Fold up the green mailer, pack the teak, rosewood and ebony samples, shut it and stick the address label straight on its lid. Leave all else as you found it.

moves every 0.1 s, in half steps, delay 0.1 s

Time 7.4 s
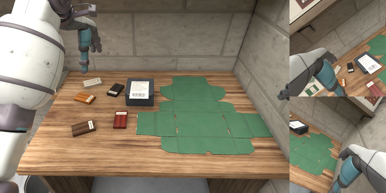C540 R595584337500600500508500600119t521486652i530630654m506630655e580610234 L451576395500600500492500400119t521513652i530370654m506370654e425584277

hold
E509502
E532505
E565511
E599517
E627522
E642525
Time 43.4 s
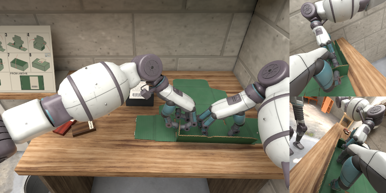C540 R561630356500600501401500511069t521514653i530602654m506604654e562586249 L526628357500599484400500502000t524450632i532433634m509444579e405583309

R496506441i500499500 L497510462
R494506447t500497500i500501499m499500500
R500506474498496501500m500501500
R506504506497494499500t500498500i500502500m500501500
R506504525498492497500t500497500i500503500m500503500
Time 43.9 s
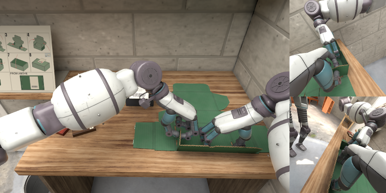C540 R561630345500600501400500510072t521512653i530604654m506604654e564589241 L525628351500599483400500502000t525450632i532433634m509444579e403585308

R504502526498492497500t500499500i500500501m500501500 Lt505487493
R504500526499492498500t500496500i500503500m500504500
R505502523501494497500t500499500i500501500m500501500
R506510520501496497500t500496500i500504500m500504500
R504520517501496497500m500503500
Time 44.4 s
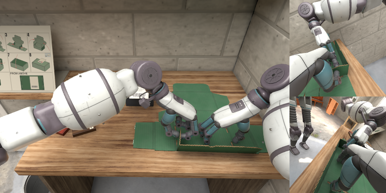C540 R562630351503600500400503503078t521509653i530607654m506607654e563585248 L525628351500599483400500502000t525450632i532433634m509444579e403584308

R500528512m500503500
R500530507i500501500
R500532504i499501500
Lt506487493i499513492
R499530503m499502501
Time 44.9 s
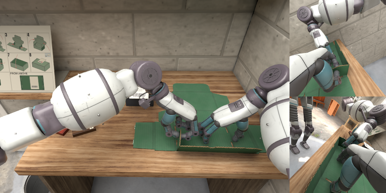C540 R562632353501600500400501501083t521506653i531610654m506609654e563583251 L525628350500599483400500502000t525450632i531433634m509444579e403584308

Rm499503501
Ri498502500 Li502511493
Rt501499501 Lt505489495i502509495
Rm499504502 Lt502496499i501503499
Ri498503501 Lt500501500i500500501
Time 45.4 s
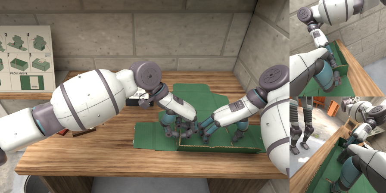C540 R562632353501600500400501501083t521506653i530609654m506609654e563584251 L525628350500599483400501502000t524451632i528432634m509444579e403585308

Rm499505502 Li500499500
Lt500502500
Rt501499500 Lt500502500i500498499
Ri498504500m500505501 Lt500503500i499497500
Rm500506501 Li499498500
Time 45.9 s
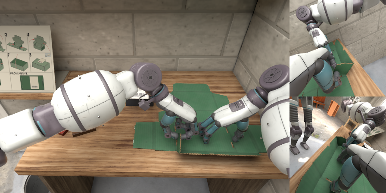C540 R563632353500600500400500501083t521506654i530610655m506609654e563584251 L525629350500599483400500502000t524454632i528430634m509444579e403585308

Ri498504499
Rt501498499 Lt500503500i500497500m500501503
Rt500501500i499502500m500501501 Lt500503501i500496501m500500507
Rt500505500i500497500m499499500 Lt500503501m500500507
Rt500505500 L500500504t500502501i499498501m500500507
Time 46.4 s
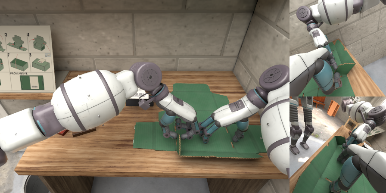C540 R562632353500600501400500501084t522506653i530611655m507609654e563584251 L525629350500599483400500502003t524458633i527426635m509445585e403585308

Rt500503500i500498500m499500500 L500484507t500504500i499497500m500501506
L498466511t500502500i500499500m500501505
Rt499501500 L495460515t500504500i500496500m500500503
L493468519500500500500t500501500i500498500m500500502
Ri499499500m499501501 L489484531503500498500t500504500i499495500
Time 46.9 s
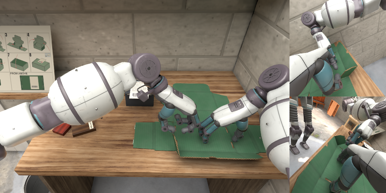C540 R562632353501600500400501501083t522506653i530610654m506609654e563584251 L524621352500599483400501502009t524463633i527421635m509446592e402582310

L487496544507500493500t500502500i499499500
L484510553511500491500t500505501i499496500
L483516556512500490500t500502501i500498500
Rt499500500 L483520558512500490500t500505500i499495500
Ri500500501 L484520557512500490500t500502500i500499500
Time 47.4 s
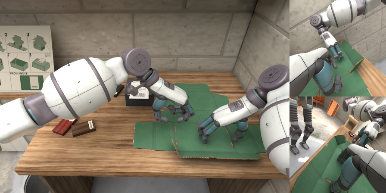C540 R562632353501600501400501501083t522506653i530610654m506609654e563584251 L520622365508599493400508503016t524467634i526417635m509446593e398582311

Rm500502501 L484526560511500491500t500504500i500496500
L484532560511500491500t500506500i499495500
L485548569t500505500
L486562568
L494546546
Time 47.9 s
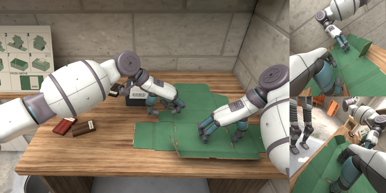C540 R562632353500600500400500501083t522506653i531610655m507609654e563584251 L516631381514599499401514504025t524474633i525411636m509446593e400581312

L500520519
hold
Rt499500500
hold
hold
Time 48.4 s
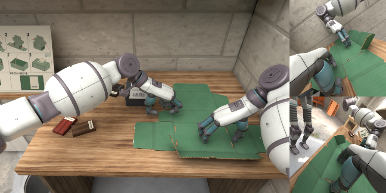C540 R562632353500600500400500501083t522506653i531610655m507609654e563584251 L515633383514599500401514504025t524474633i525411636m509446593e401581312

L502506506
hold
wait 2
L502514503
L501524502
L501530502
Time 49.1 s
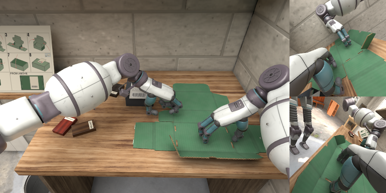C540 R562632353500600500400500501083t522506653i531610655m507609654e563584251 L515635384514599500401514503025t524474633i525411636m509446593e402581311

L504526502
L511516502
L517512501
L524510501501500497500
L523508502500500493500
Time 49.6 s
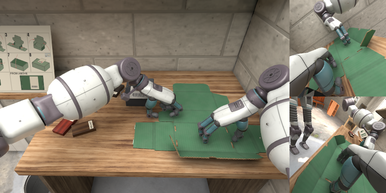C540 R562632353500600500400500501083t522506653i530610655m506608654e563584251 L517637384513599500401513503026t524475633i525411636m509446593e404581311

L517502501499500479500t499498500
L510498501498500468500
L504494500499500461500t500496499
L504492500498500459500t500495498
L504488500498500459500
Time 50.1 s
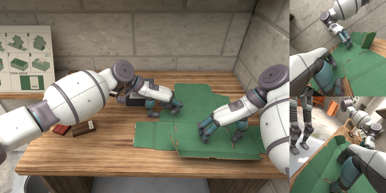C540 R562632353500600500400500501082t522506653i531608655m506608654e563584251 L518635384535594500406535503028t523477635i525411636m509446593e400588305

L508486497499500461500t501494498
L518476498500502469500t502495498
L529470498497502481500t502495498
L541468498497500492500t503495499
L547482496498500504500e517486513
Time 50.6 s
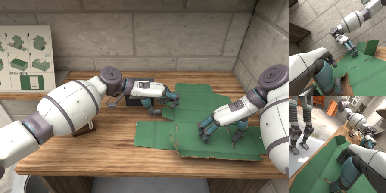C540 R562632354500600500400500501082t521506653i531608655m506608654e563584251 L520626384557582499418557503024t522472631i525410636m509446593e402591301

L547500496499500517500t503499502
L542516499499500529500i500502500
L536526501500500533500t501504504i500502499
L533528503500502533500t501504504i501505498m500500498
L529530505500500531500t501501504i501509497m500500496
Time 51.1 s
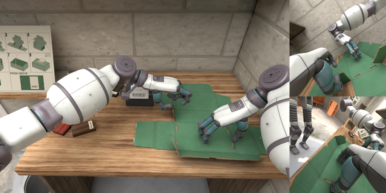C540 R562632353500600500400500501082t521506653i530608655m506608654e563584251 L529624383539592499408539503014t524464627i525412635m509446593e408582309

L529524508501500528500t501497501i501508498
L529506508502500525500t501490498i501509497m500500496
L527510504499500524500t501493498i501505498m500500496
L528516503499500524500t500494498m500500496
L527516504501500523500t500501500i500498501m500500496
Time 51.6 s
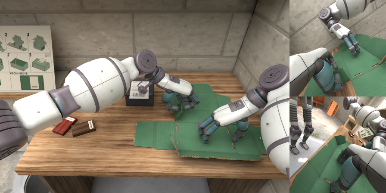C540 R562632353500600500400500501082t521506653i531609655m506609654e563584251 L534629384516599499401516503006t525461630i527424631m509446586e419573315

L504512507502500518500t500498501i500501502m500500496
L479506508500500512500t499501502i499500503m500499497
L464504511500500507500m500500501
L465502513500500507500t500499501i500501501m500500503
L468504509500500507500t500497500i500502500m500500504
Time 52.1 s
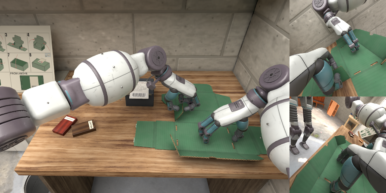C540 R562632353500600500400500501082t521506653i531609655m506609654e563584251 L531630385504600500400504503006t524461632i527424634m509445583e419570317

L472502508499500506500i500503500
L483504506t500496499i501504499
L494504506499500503500t500496499i501504499
L502506503t500496499i500504499
Lt500496499i500503499m500500499
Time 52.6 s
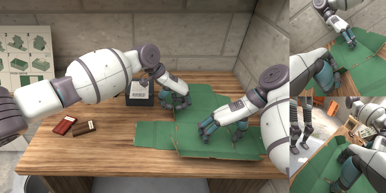C540 R562632354500600500400500501082t521506653i531609655m506609654e563584251 L525630387500600500400500503000t525456631i528429633m509445586e416570318

Lt500496499i500504499m500500498
Lt501495499i501504499
Lt501495499i501504499m500500498
Lt501494498i501505498m500500497
Li501506498
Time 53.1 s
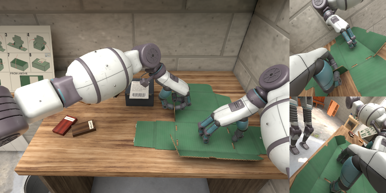C540 R562632354500600500400500501082t521506653i531609655m506609654e563584251 L526630387500600500400500503000t525452631i528431633m509445583e416570318

Lt500493497i501507497m500500499
Li501508497
Lt501492497
Li501509496
L499508503t501491496i502510495
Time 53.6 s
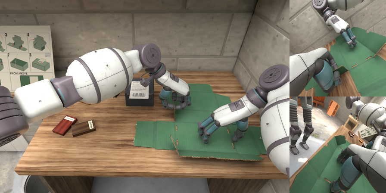C540 R562632353500600500400500501082t521506653i531609655m506609654e563584251 L526629386500600500400500503000t524452632i528432634m509445582e416570318

Lt501490496i502511495m500500499
hold
Lt502489495i503512494m500499499
hold
Lt502489494i502513493m500499499
L499508498501500502500
L497500488514500500500t501488494i495514491m500500499
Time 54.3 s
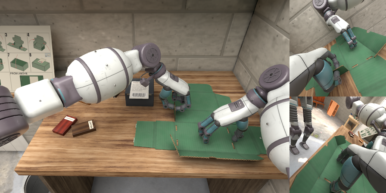C540 R562632354500600500400500501082t521507653i531609655m507609654e563584251 L526629387501600500400501503000t526451632i538432636m509444580e416570317

L496492474529502501500e435530491
L495488463536502501500
L498490459539502501500
L500494455538504500500t503488494i495514490m500500499
L503498453538504500500
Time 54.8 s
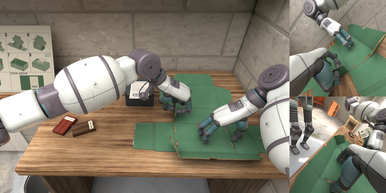C540 R562632353500600500400500500083t520507653i532610655m507610654e563584251 L525626381501596528400500502000t524451632i535432636m509444579e400579314

L503506453538502500500
L503512456538502500500t506487493i501515490
L503520456538502500500
L504526457538502500500
L503534460538502500500i503514491
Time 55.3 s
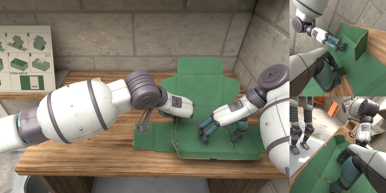C540 R562632353500600500400500500083t520507653i532610655m507610654e563584251 L525626371502581559400501503000t524451632i527432635m509444578e391589304

L502536466536502501500
L502530477523500502500
hold
hold
L502508503500502500500
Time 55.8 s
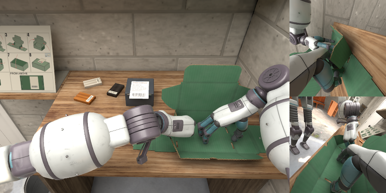C540 R562632353500600500400500501083t520507653i532610655m507610654e563584251 L525630366502567574400500503000t526451632i528433635m509444578e390596296

hold
hold
L504510502
Lt502490495i502511493
Lt501496499i501504498
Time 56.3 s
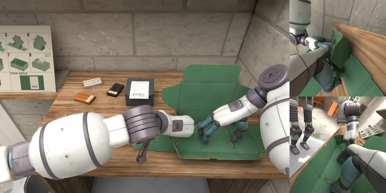C540 R562632353500600500400500501083t520507653i532610655m507610654e563584251 L525630366503567574400500504000t526451632i528433635m509444578e389596296

Lt500501500i499500500
Li499499500
Lt500501500
Lt500501500i500499500
Li500499500
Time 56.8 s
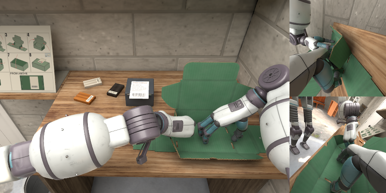C540 R562632353500600500400500501083t520507653i532610655m507610654e563584251 L525630366503567574400500504000t525453633i528431635m509444578e389596296

Lt501503500i500497500
hold
Lt501502499
hold
Lt500503500i499496500m500500503
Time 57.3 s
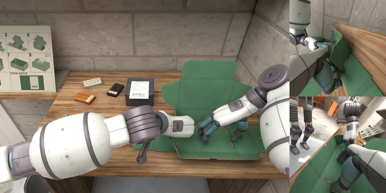C540 R562632353500600500400500501083t520507653i532610655m507610654e563584251 L525630366503567574400500504000t526457632i528429635m509444578e389596296

Lt499504501m500502509
Lt499502501i499497500m500501510
L502502499m500501509
L499490487t499502500i499497500m500500506
L494478475t499501500i499499500
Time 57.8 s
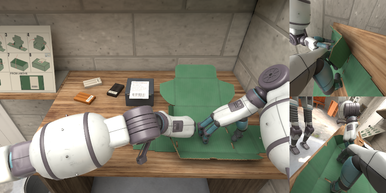C540 R562632353500600500400500500083t520507653i532610655m507610654e563584251 L525630365503567574400500504004t525459633i527425635m509446590e389596296

L489474471t499504500i499496500
L484478475496500500500t500501500i500499500m500500501
L481486486482500497500t500504501i500496500
L477492498467502497500t500501501i500499500
L473496506460502497500t500504500i500496500
